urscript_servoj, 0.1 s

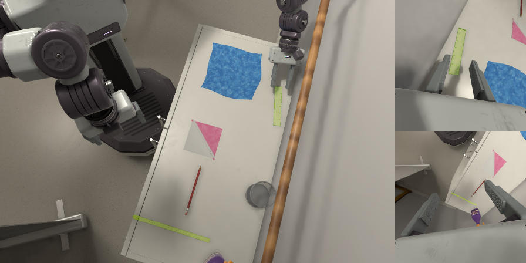R joints 136 9 -102 94 -84 45 172, 444 -28 356, 0 0 -100, 0 100 0, 104. L joints -26 74 19 86 -44 23 -132, 463 511 42, 65 -45 -62, -57 -82 0, 43. Torso joints 729. Camera 694 47 1045, -22 12 -97, 47 88 0
servoj([2.3797, 0.1642, -1.7767, 1.6408, -1.4608, 0.7885, 3.0074]) # right
rq_move(0) # right
servoj([-0.4597, 1.2841, 0.3324, 1.5084, -0.7700, 0.4055, -2.3101]) # left
rq_move(151) # left
set_torso([0.729])

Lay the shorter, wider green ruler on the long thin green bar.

servoj([-0.3060, 1.2790, 0.1239, 1.4611, -0.7103, 0.4033, -2.3219]) # left
